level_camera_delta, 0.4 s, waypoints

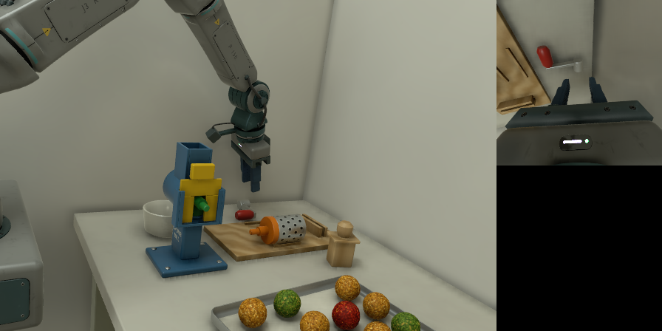R 43 300 1059, 13 94 30, -47 -20 86, 38. Camera 374, 3 24 97, 99 -12 0

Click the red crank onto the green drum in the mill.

R498551510500502500500
